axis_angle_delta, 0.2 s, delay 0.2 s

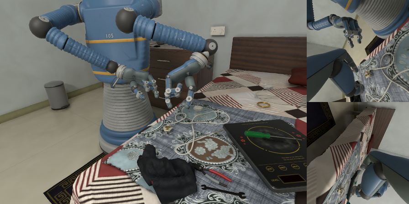R 426 321 131, 73 56 -39, -64 76 -11, 37, tips 27 31 198, 27 118 200, 11 70 120, -19 65 106. L 547 496 141, 60 -1 -80, 13 99 8, 36, tips 26 -32 198, 27 -119 200, 11 -70 119, -18 -64 106. Camera 1341 551 518, -89 -20 -41, -19 98 -6

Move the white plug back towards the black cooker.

right position: 0.0 0.0 0.0; rotation: 0.06 0.91 0.41 0.1; gripper: 3.7; thumb: 0.0 -0.1 0.0; index: 0.0 0.0 0.1; middle: 0.0 0.1 0.0; ring: 0.0 0.0 0.0
left position: 0.0 -4.3 -4.8; rotation: 0.07 0.42 -0.90 12.9; gripper: 3.6; thumb: 0.0 0.0 0.0; index: 0.0 0.1 0.0; middle: 0.0 0.0 0.0; ring: 0.0 0.0 0.0
